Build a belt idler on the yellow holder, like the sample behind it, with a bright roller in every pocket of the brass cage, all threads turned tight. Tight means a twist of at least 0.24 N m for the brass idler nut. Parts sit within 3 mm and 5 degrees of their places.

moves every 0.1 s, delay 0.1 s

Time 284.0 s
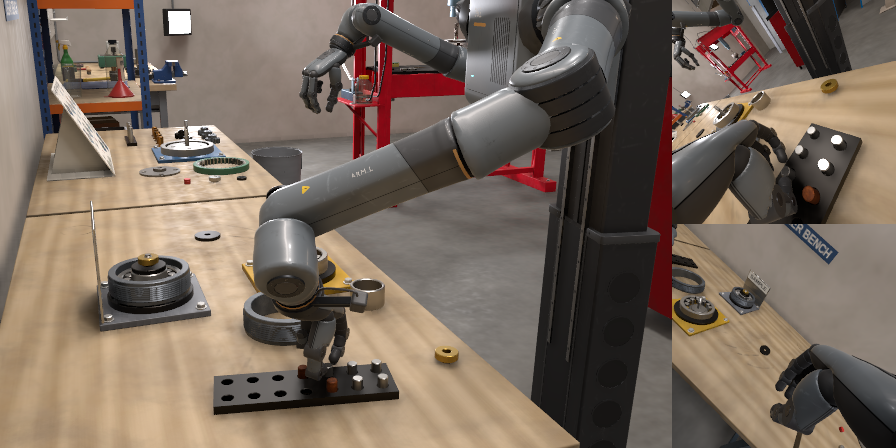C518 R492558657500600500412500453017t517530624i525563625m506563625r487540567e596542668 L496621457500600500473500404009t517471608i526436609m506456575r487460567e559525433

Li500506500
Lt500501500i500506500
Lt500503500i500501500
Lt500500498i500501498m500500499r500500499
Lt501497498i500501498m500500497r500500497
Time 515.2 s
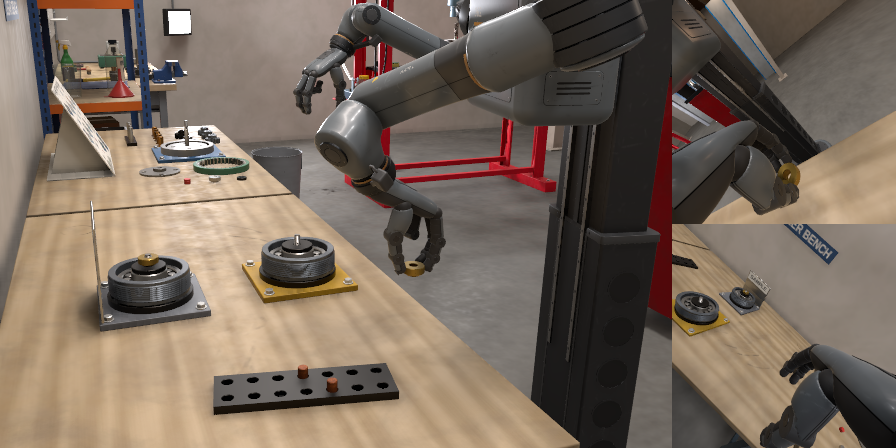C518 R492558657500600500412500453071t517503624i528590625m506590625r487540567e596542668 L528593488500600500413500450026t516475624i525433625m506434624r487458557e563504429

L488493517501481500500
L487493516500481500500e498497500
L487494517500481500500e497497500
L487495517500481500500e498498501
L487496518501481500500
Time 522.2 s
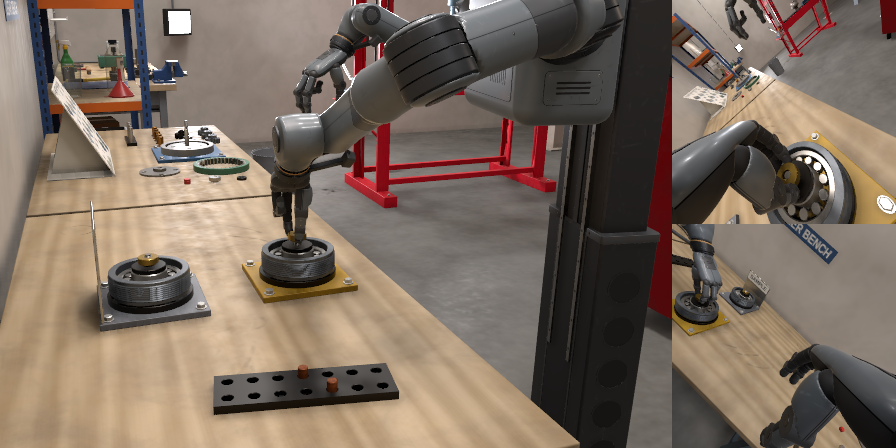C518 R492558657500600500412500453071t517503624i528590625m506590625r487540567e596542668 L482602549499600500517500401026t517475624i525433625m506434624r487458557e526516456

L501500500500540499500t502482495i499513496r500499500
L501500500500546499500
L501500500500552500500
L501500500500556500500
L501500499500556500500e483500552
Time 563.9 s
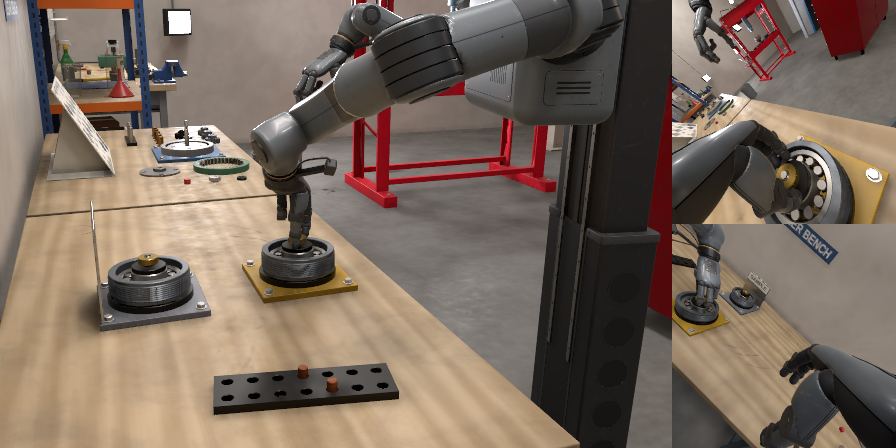C518 R492558657500600500412500453071t517503624i528590625m506590625r487540567e596542668 L482603549500600500491500400041t517482624i526424625m506425625r487460566e524518460

Lt500496500i500503500m500503500
Lt500494500i499506500m500506500
L500500500t500494500
Lt500494500i499506500m500506500
Lt500500499i499506500m500506500
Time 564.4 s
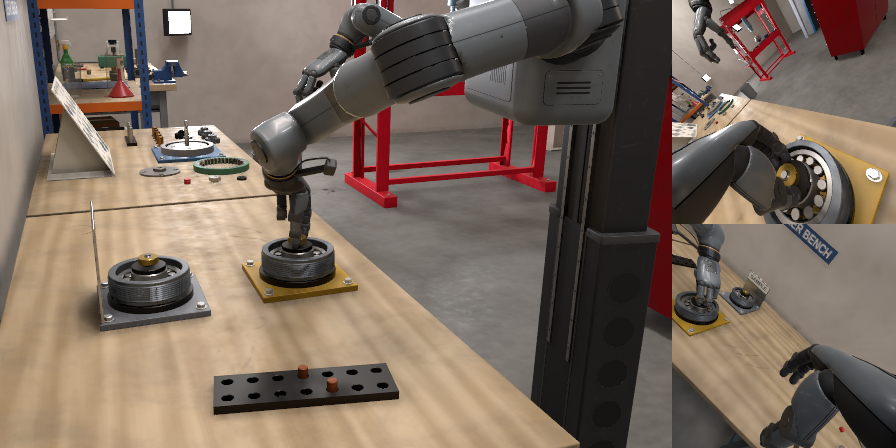C518 R492558657500600500412500453071t517503624i528590625m506590625r487540567e596542668 L482603549500600500491500400032t517478624i526429625m506430625r487460566e524518460

Li499506500m500506500
Lt500490498i500504499m500504498
Lt502473493i499510497m500509496r500500498
Lt504459485i499516494m500515492r500500497
Lt505458482i498519493m500518492
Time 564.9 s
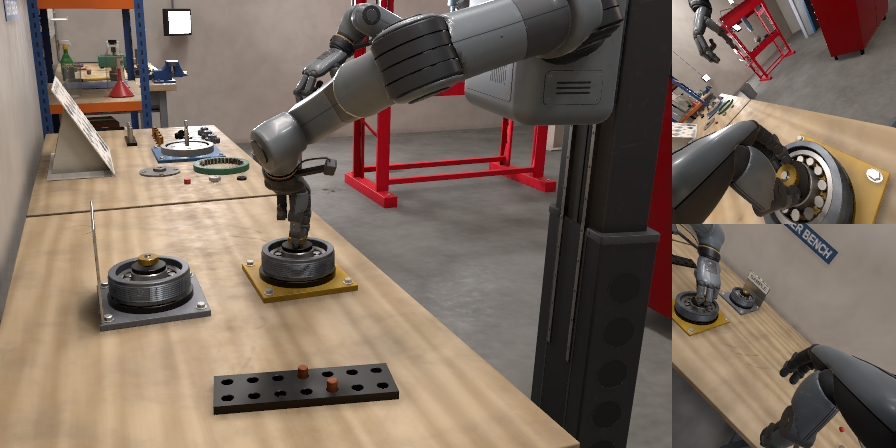C518 R492558657500600500412500453071t517503624i528590625m506590625r487540567e596542668 L482603550500600500491500400027t517478624i525434625m506434625r487460566e524518460

Lt506458482i498520492m500520491r500500497
Li498521492r500500497
hold
Lr500500497
hold
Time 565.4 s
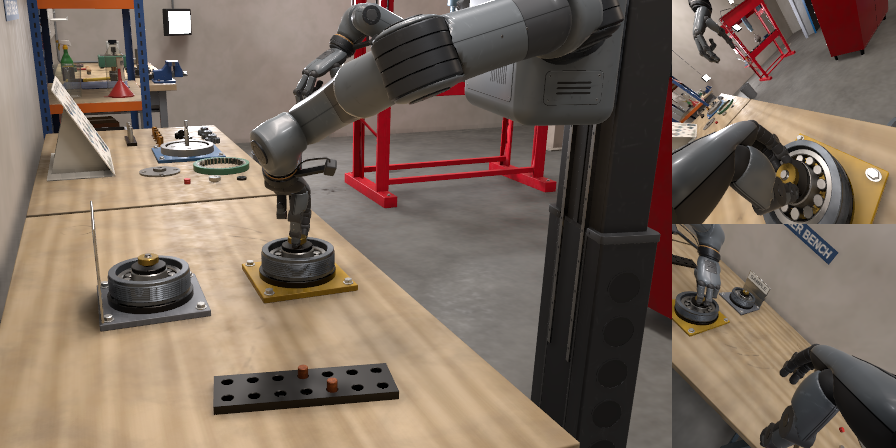C518 R492558657500600500412500453071t517503624i528590625m506590625r487540567e596542668 L482603549500600500491500400024t516475624i525434625m506434625r487460561e524518460

hold
L500500501500504500500r500499498
L500500501500512500500e496502507
L500500501500517500500
L500500501500519500500r500499499
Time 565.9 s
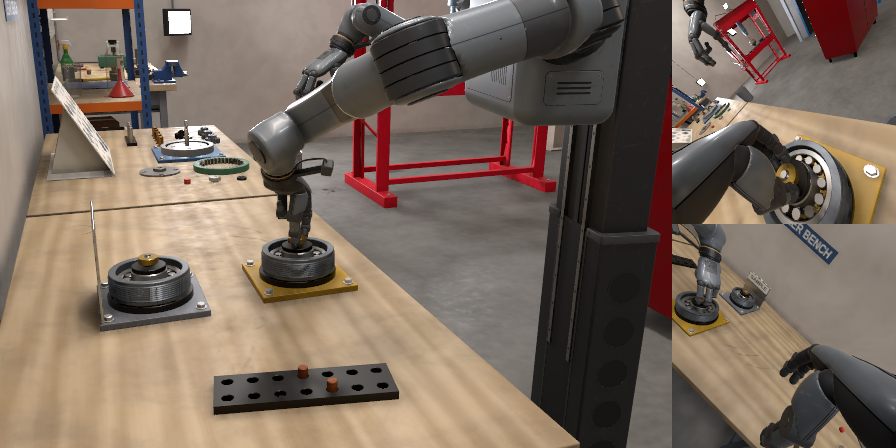C518 R492558657500600500412500453071t517503624i528590625m506590625r487540567e596542668 L482603549500600500483500401024t517475624i525434625m506434625r487459558e523518462

L500499501500519500500
L500499501501519500500
L500499501501519500500
L500499501500519500500
L500499501500519500500e492500518
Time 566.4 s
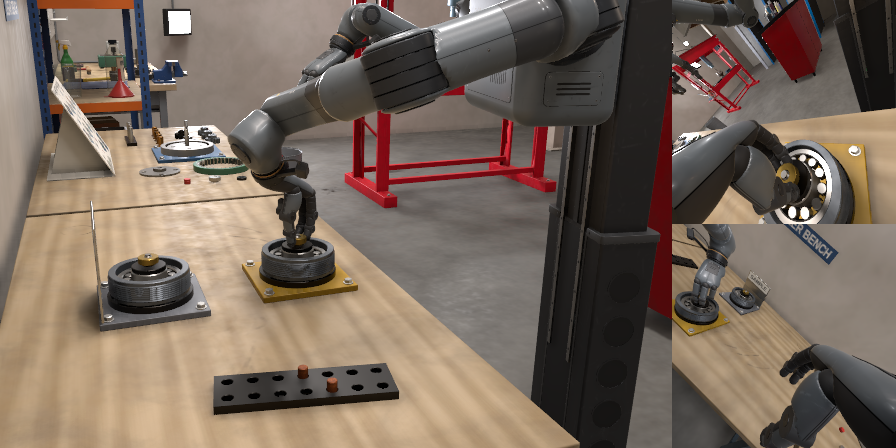C518 R492558657500600500412500453071t517503624i528590625m506590625r487540567e596542668 L482604549500600500451500413024t517475624i525434625m506434625r487458557e520522468

L500499501500519500500
L500499501500520500500
L500499501500519500500
L501499501500519500500
L501499501500519500500
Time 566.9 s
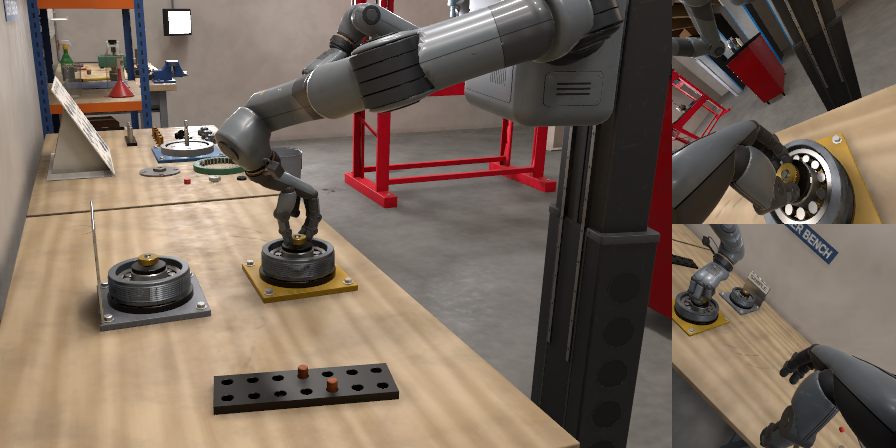C518 R492558657500600500412500453071t517503624i528590625m506590625r487540567e596542668 L482604549500600500424500435024t518475624i525434625m506434624r487458557e517523477

L501499502500519500500
L501499502500520500500e495496520
L501499501500520500500
L501499501500519500500
L501499501500519500500
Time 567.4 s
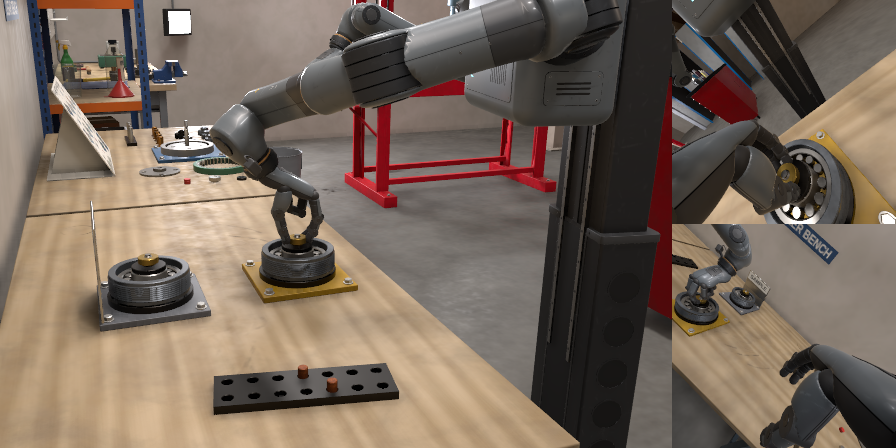C518 R492558657500600500412500453071t517503624i528590625m506590625r487540567e596542668 L482604549500600500406500465024t518475624i525434625m506435624r487458557e515523487

L501499501500519500500
L501499501500519500500
L501500501500519500500
L501500501499520500500
L501499501499520500500t502459482m500518492r500499499
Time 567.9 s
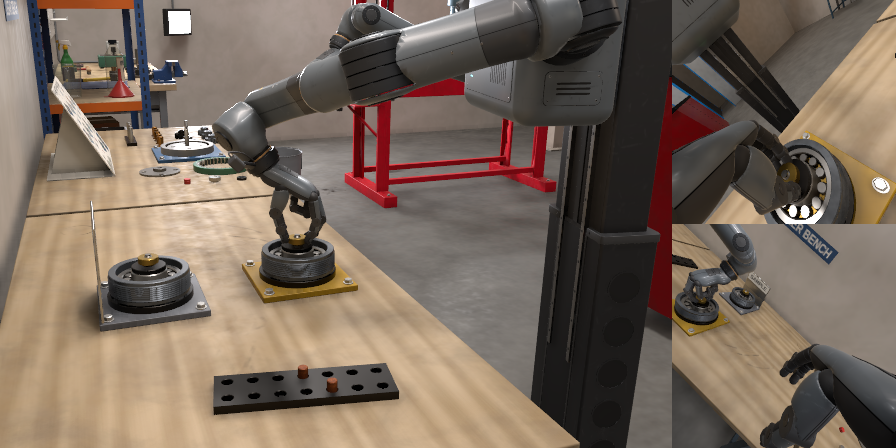C518 R492558657500600500412500453071t517503624i528590625m506590625r487540567e596542668 L482604549500600501400500498024t519475624i525434625m506435624r487458557e514523495

L501499501500516500500e499496511
hold
hold
Lt499459482m500517492
hold
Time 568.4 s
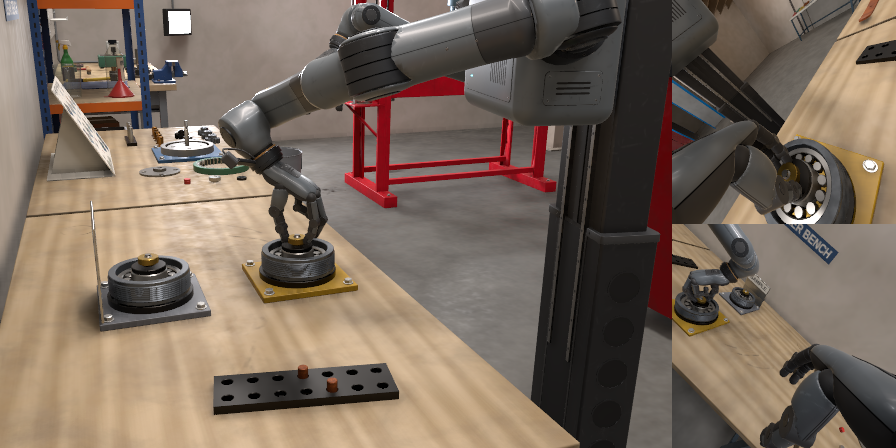C518 R492558657500600500412500453071t517503624i528590625m506590625r487540567e596542668 L482604549500600500402500519024t521475624i525433625m506435624r486457556e514522499

Lt499478494i499511497m500509497
Lt501500500i500501500m500501500
Lt500501500i500499500m500499500
Lt500501500i500499500m500498500
L500500500t499501500i500498500m500498500
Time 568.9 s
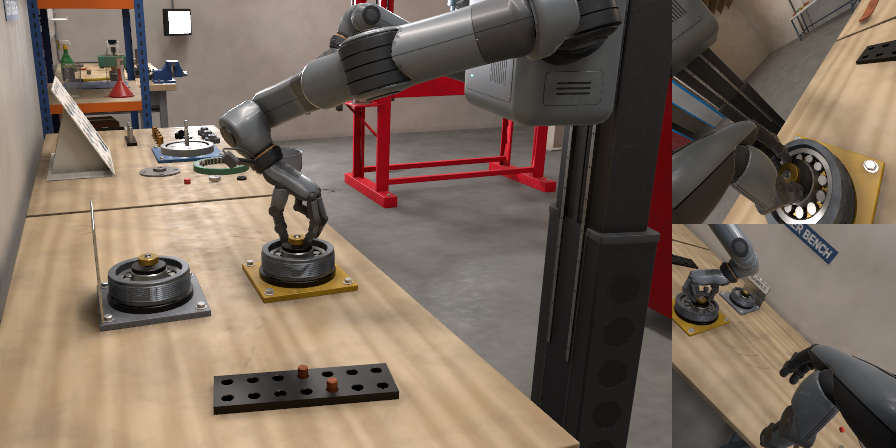C518 R492558657500600500412500453071t517503624i528590625m506590625r487540567e596542668 L482603549500600500402500519027t522477624i525432625m506435625r486457556e514522499

Lt499501500i500497500m500497500
Lt498506499i501492499m500492499r500501504
Lt496507499i501493500m500491500r500503506
Lt497504500r500502507
Lt498501500m500497500r500501505
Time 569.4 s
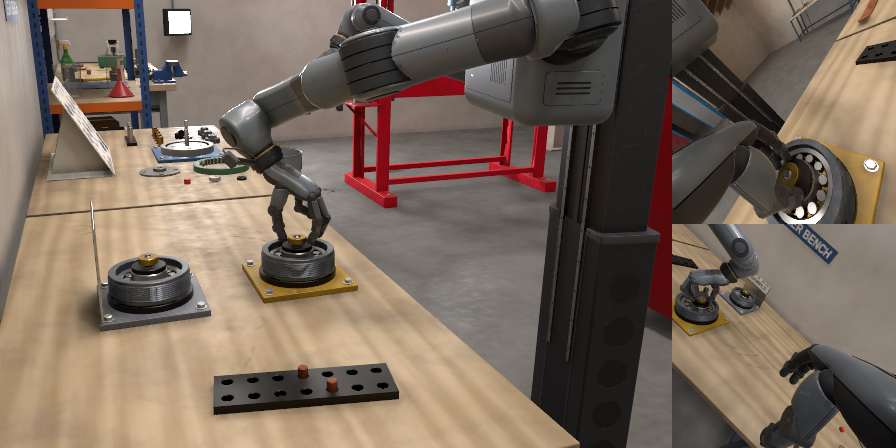C518 R492558657500600500412500453071t517503624i528590625m506590625r487540567e596542668 L482603550500600500402500519041t519483624i526425625m506427624r487459560e514522500

Lt499499500r500500504
Lr500500503
hold
hold
L499500498
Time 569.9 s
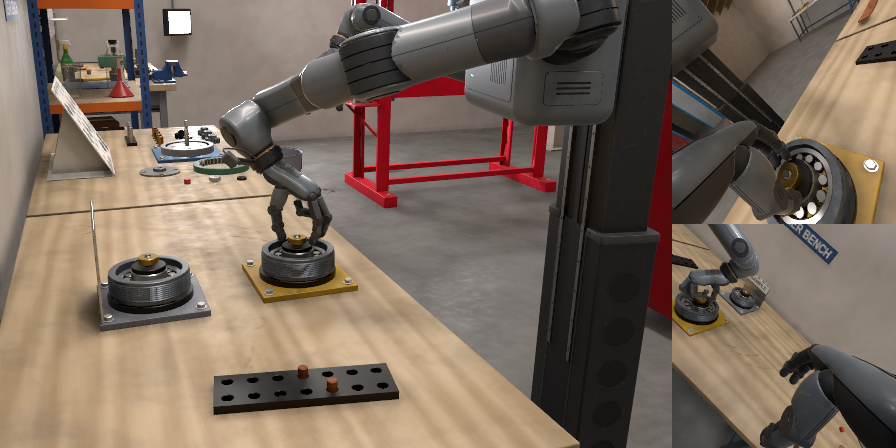C518 R492558657500600500412500453071t517503624i528590625m506590625r487540567e596542668 L482603550500600500402500519044t517483623i526423625m506424624r487460566e514522500

L498500497
L499500497
hold
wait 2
Lt500495500i499506500m500505500
hold
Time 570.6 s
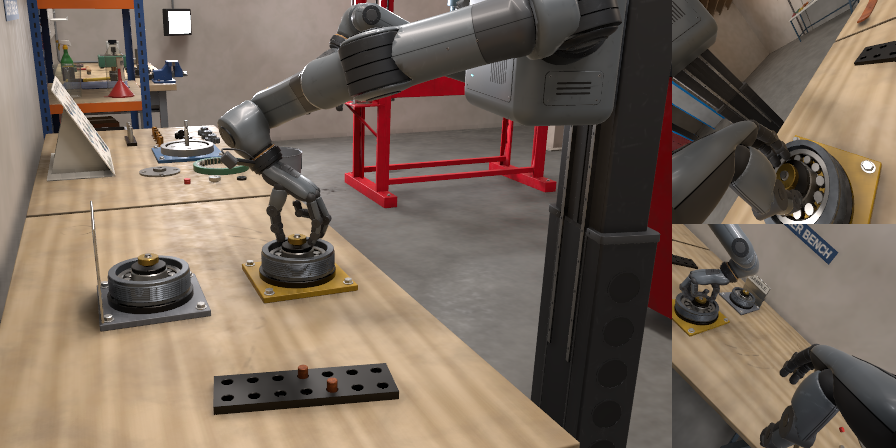C518 R492558657500600500412500453071t517503624i528590625m506590625r487540567e596542668 L482603549500600500402500519044t517483623i526423625m506424624r487460566e514522499

Lt500495500i499506499m500505500
Lt500496500i499507499m500505500
Lt500496500m500505500
Lt500496500i500504500m500505500
Lt500494499i500502500m500503499
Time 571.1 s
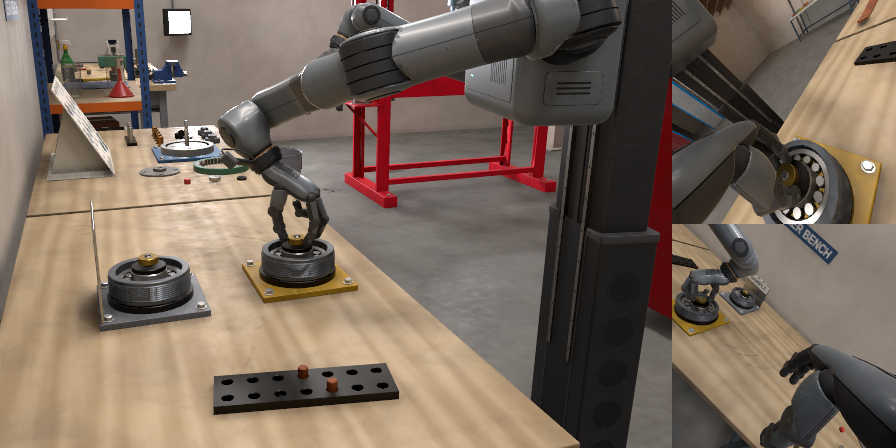C518 R492558657500600500412500453071t517503624i528590625m506590625r487540567e596542668 L482603549500600500402500519029t517477624i525433624m506431625r487460566e514522499

Lt501479494i499509497m500509496r500500498
Lt503465487i499516495m500516493r500500497
Lt503470489i499514495m500514494
Lt503472491i499514496m500514495r500500497
Lt503473491r500500497
hold
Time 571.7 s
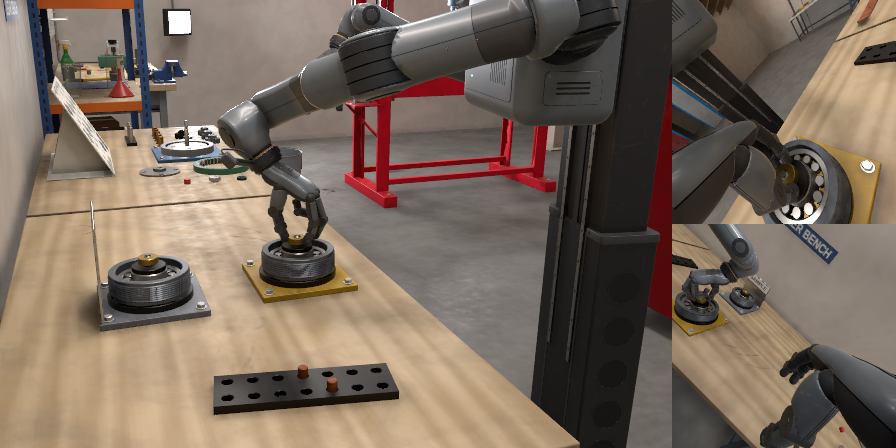C518 R492558657500600500412500453071t517503624i528590625m506590625r487540567e596542668 L481604548500600500402500519025t517474623i525434624m506432624r487459563e514522499

Lr500500497
hold
hold
L500499500500508500500r500499498
L500499500500516500500
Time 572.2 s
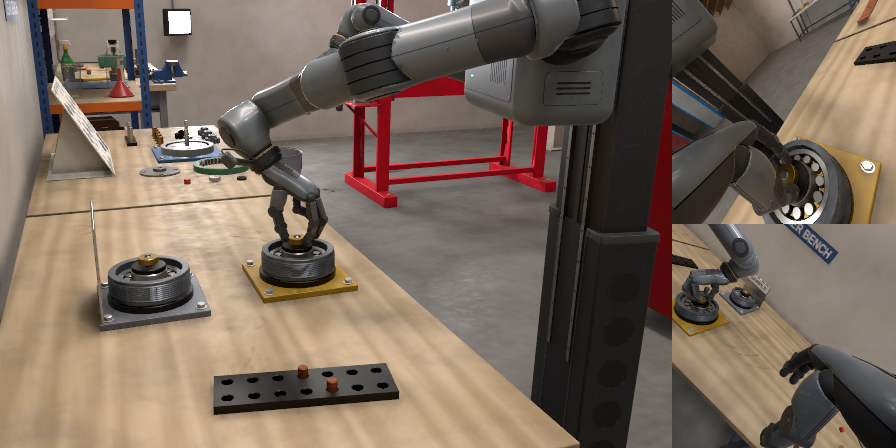C518 R492558657500600500412500453071t517503624i528590625m506590625r487540567e596542668 L482604548500600500402500520025t517475623i525434624m506433624r487459559e514522499

L500500500500519500500t503470489i499515495m500515494r500499498
L500500500500519500500t502467487i499517494m500516493r500499499
L500500499500519500500t501464484i498519493m500518492r500499499
L501500499499518500500t499462484i498520493m500518492e499494507
L501500499499514500500
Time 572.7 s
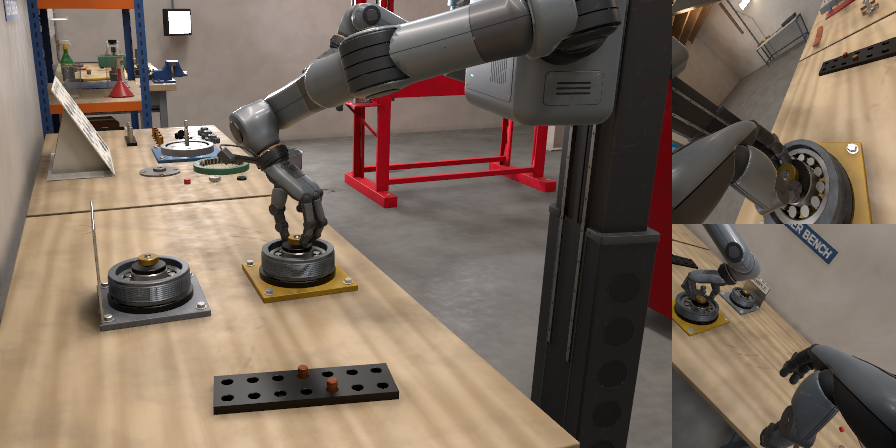C518 R492558657500600500412500453071t517503624i528590625m506590625r487540567e596542668 L481604549500600500414500552023t522474623i525434624m506434624r486458557e514522503

L501499499500510500500
L501499499500508500500
L501500499500507500500
L501500500500507500500t497462483
L501500500500507500500
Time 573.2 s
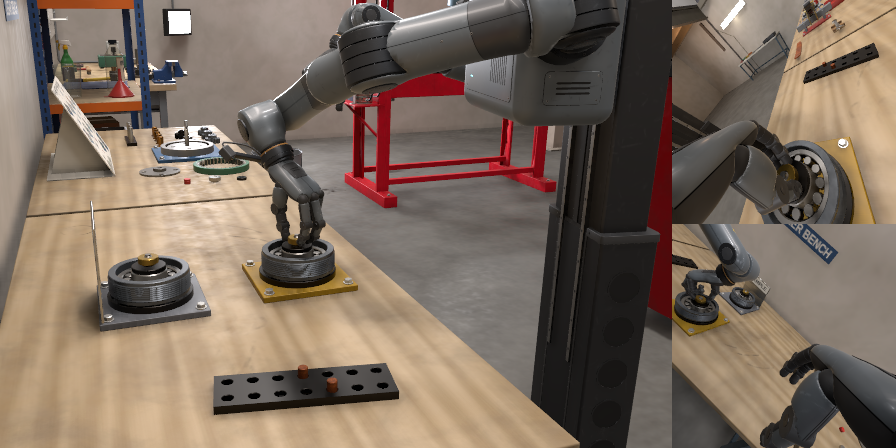C518 R492558657500600500412500453071t517503624i528590625m506590625r487540567e596542668 L481603548500600500424500565023t522474623i525435624m506434624r486457557e513520505

hold
Lt496462484i499517494
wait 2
Lt497480494i499509498m500510497
Lt501500500i500500501m500501500
Lt500501500i500499500m500499500
Lt499501500i500499500m500498500
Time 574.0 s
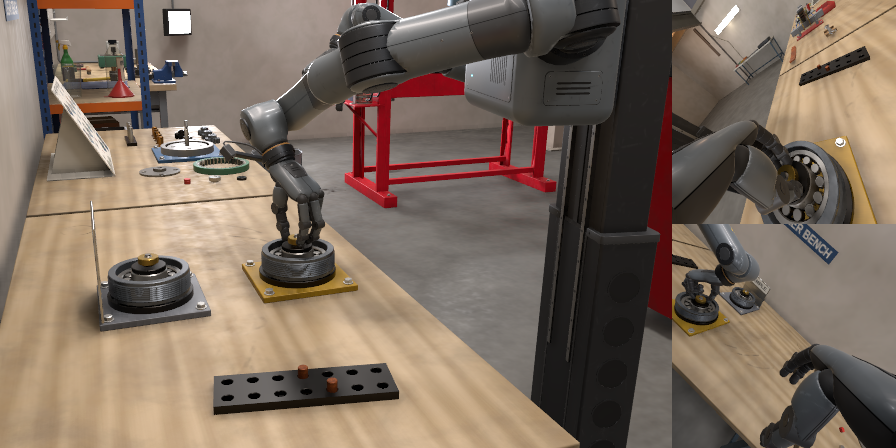C518 R492558657500600500412500453071t517503624i528590625m506590625r487540567e596542668 L481603548500600500426500568025t523476624i525434625m506433625r486457557e513520505

Lt499501499i500498499
Lt499502500i500497500m500497500
Lt497508500i501490500m500492500r500501504
Lt494508500r500502506
Lt495505500r500502507
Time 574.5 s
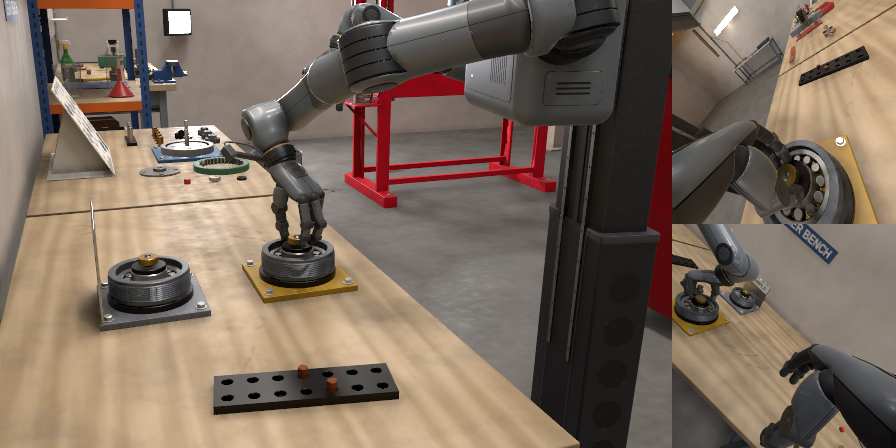C518 R492558657500600500412500453071t517503624i528590625m506590625r487540567e596542668 L482604549500600500427500568034t522480624i526430624m506428625r487458557e513520505

Lt497501500r500501505
Lt499499500r500500504
hold
hold
L500493500t500505500i501494500m500494500r500500501
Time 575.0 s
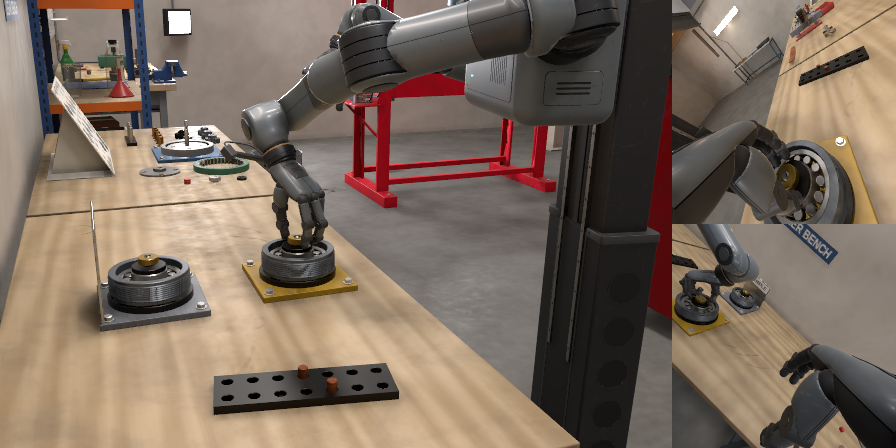C518 R492558657500600500412500453071t517503624i528590625m506590625r487540567e596542668 L482603549500600500427500568044t517484623i526424624m506423625r487460566e513520505

L500485500t500511500i501489500m500489500
L500476499500497500500t500516500i501484500m500484500
L501470499500494500500t500517500i501485500m500483500
L502463500500489500500t500517499i502483500m500482500e496479488
L503458500500485500500t500514498i501487499m500486500e495467490
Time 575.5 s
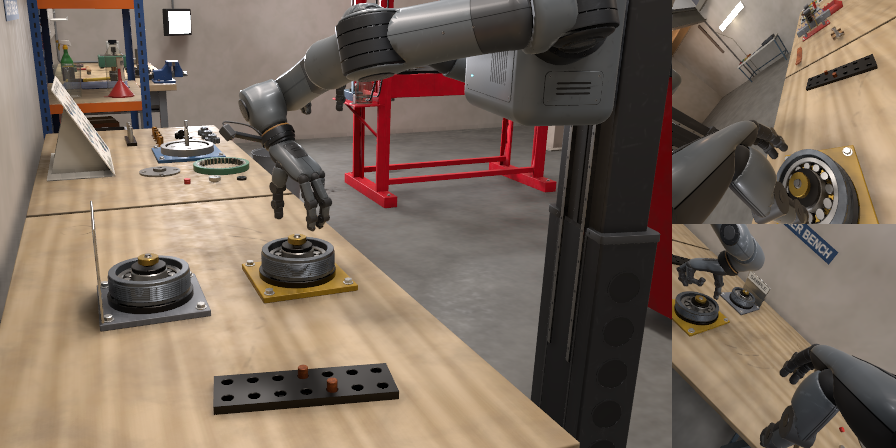C518 R492558657500600500412500453071t517503624i528590625m506590625r487540567e596542668 L482592549500600500423500564081t517502624i528405625m506404625r487460567e512515501

L504455500500484500500e497466487
L507455500500483499500e499473484
L511457500500483499500e500472485
L516460500500483499500e502468484
L525472501500484499500e503475482
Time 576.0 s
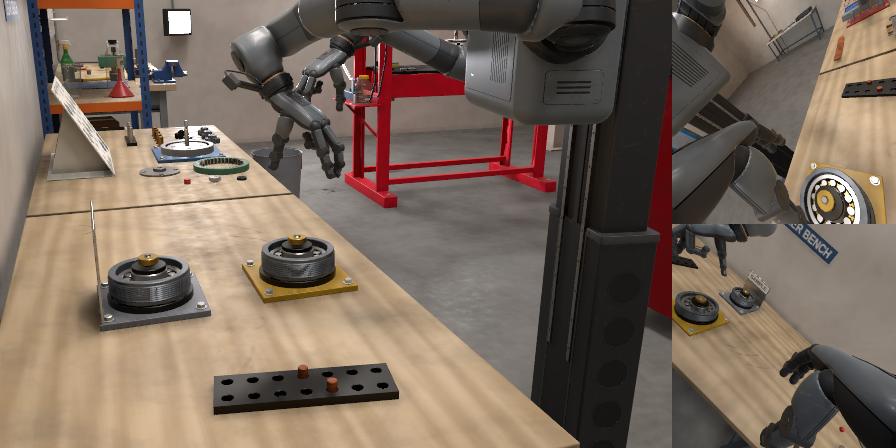C518 R492558657500600500412500453071t517503624i528590625m506590625r487540567e596542668 L486569549499600500407499537096t517513622i529394624m506393625r487460567e511499493

L531485502500484499500e505485477
L529500501500487499500e504495481
L522509501500490499500
L512508501
L503504500500498500500
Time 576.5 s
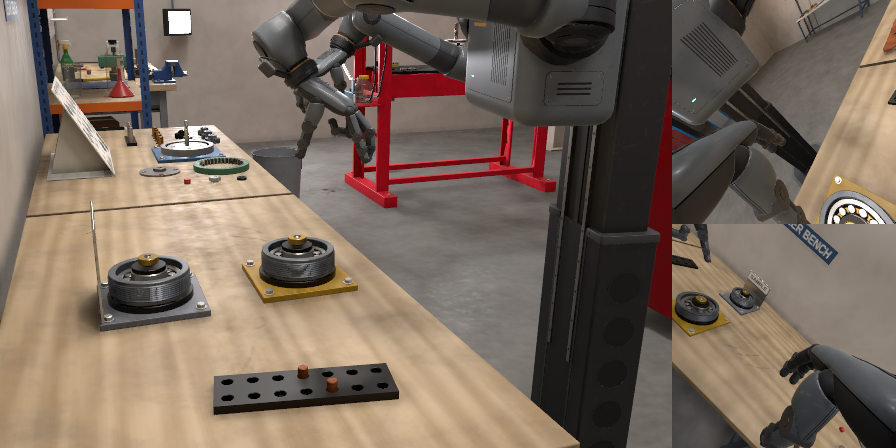C518 R492558657500600500412500453071t517503624i528590625m506590625r487540567e596542668 L498565550500600500401500516096t517513622i529394624m506393625r487460567e513492484

L500501500
hold
hold
hold
hold
hold
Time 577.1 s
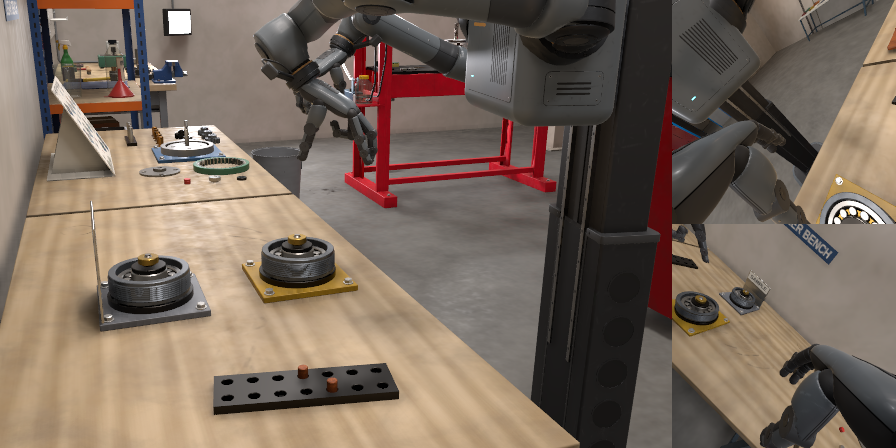C518 R492558657500600500412500453071t517503624i528590625m506590625r487540567e596542668 L499566550500600500401500514096t517513622i529394624m506393625r487460567e513492483

hold
hold
hold
hold
hold
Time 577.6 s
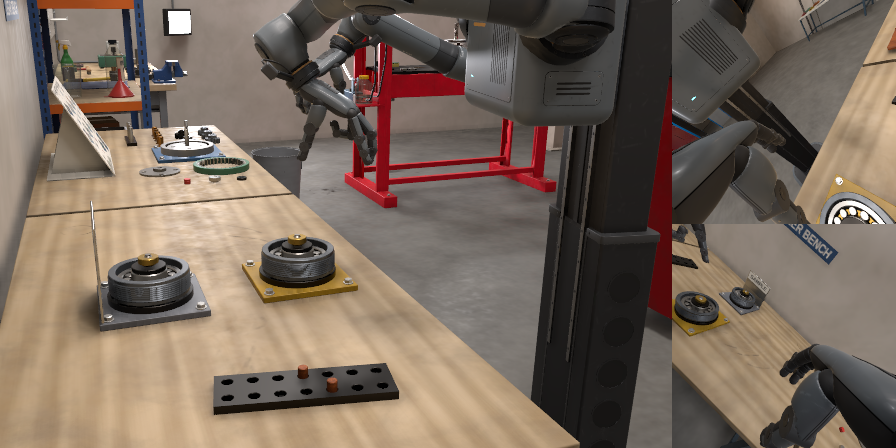C518 R492558657500600500412500453071t517503624i528590625m506590625r487540567e596542668 L499566550500600500401500514096t517513622i529394624m506393625r487460567e513492483

hold
hold
hold
hold
hold
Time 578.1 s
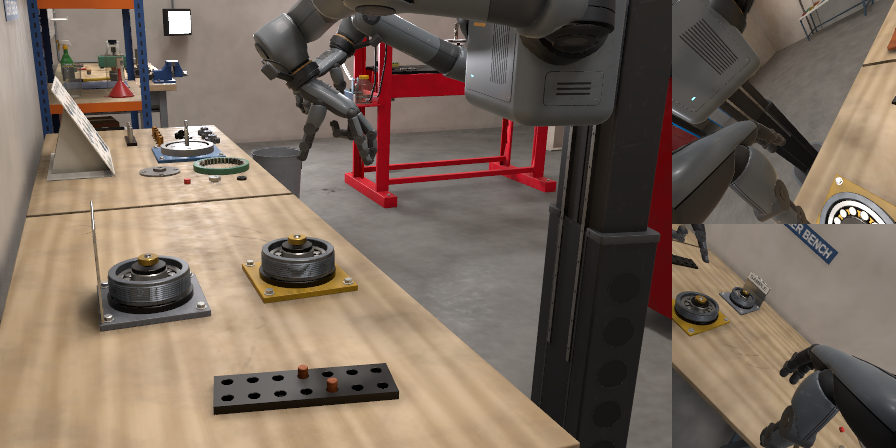C518 R492558657500600500412500453071t517503624i528590625m506590625r487540567e596542668 L499566550500600500401500514096t517513622i529394624m506393625r487460567e513492483

done
